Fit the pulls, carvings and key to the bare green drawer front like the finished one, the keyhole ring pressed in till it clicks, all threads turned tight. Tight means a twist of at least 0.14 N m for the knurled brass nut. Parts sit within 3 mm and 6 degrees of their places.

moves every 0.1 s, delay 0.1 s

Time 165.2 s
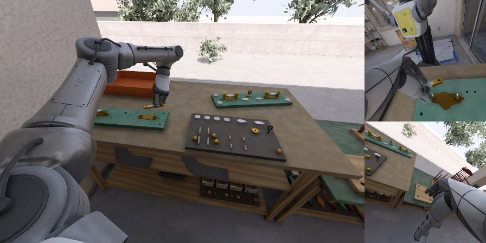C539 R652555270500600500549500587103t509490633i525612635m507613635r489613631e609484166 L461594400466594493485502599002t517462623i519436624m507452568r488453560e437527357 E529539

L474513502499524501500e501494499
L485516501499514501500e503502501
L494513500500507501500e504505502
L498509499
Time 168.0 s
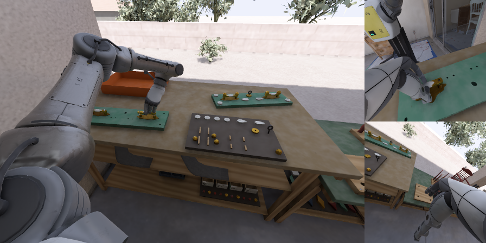C539 R652554270500600500549500587103t509490633i525612635m507613635r489613631e609484166 L454605401465594504508499600003t517462623i519436624m507452568r488453560e435527357 E529539

L500503499
L499502499
L499500499
hold
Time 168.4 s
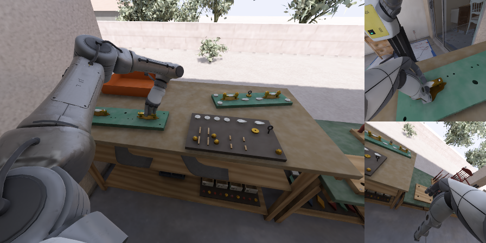C539 R652554270500600500549500587103t509490633i525612635m507613635r489613631e609484166 L454607401465594504508499600003t518462623i519436624m507452568r488453560e435528357 E529539

hold
Lt501494498i501506498
Lt500499500i500501500
Lt500501500i500499500
hold
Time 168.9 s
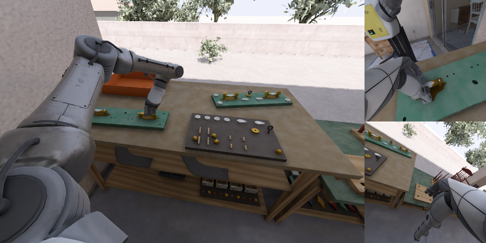C539 R652554270500600500549500587103t509490633i525612635m507613635r489613631e609484166 L454607401465594504508499600003t517463623i519436624m507452568r488453560e435528357 E529539

Lt500501500i500498500
Lt500502500
Lt499505500i499495500
Lt499506500i499495500m500501505r500502505
Lt499504499m500501506r501503507
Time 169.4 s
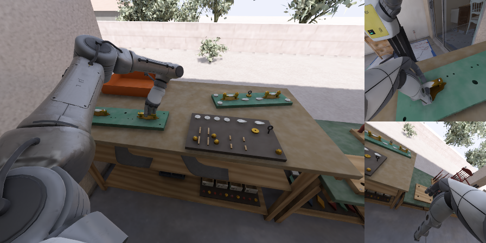C539 R652554270500600500549500587103t509490633i525612635m507613635r489613631e609484166 L454607401465594504508499600010t517468623i518430624m507452569r488454562e435528357 E529539

Lm499500506r501503507
Lm499500507r500501505
Lr500500504
L500498499m500500502
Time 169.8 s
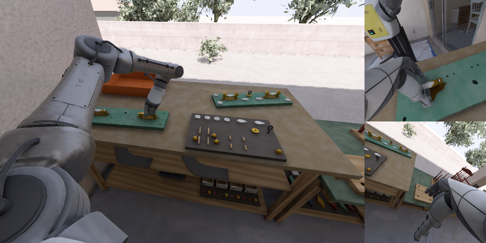C539 R652554270500600500549500587103t509490633i525612635m507613635r489613631e609484166 L454607401465594504508499600013t516469622i518429624m506453578r489456570e435528357 E529539

L500495499m500500502
L500490499
L499484499
L499481499e502490498
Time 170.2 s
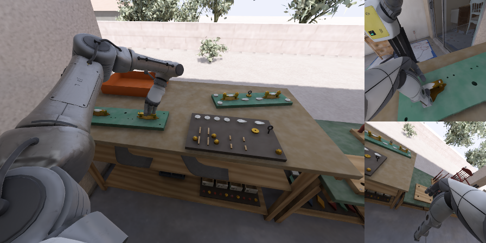C539 R652554270500600500549500587103t509490633i525612635m507613635r489613631e609484166 L454603401465594504508499600013t516469622i518429624m506453580r489456571e435526357 E529539

L499482499
L500486499
L499492499
hold
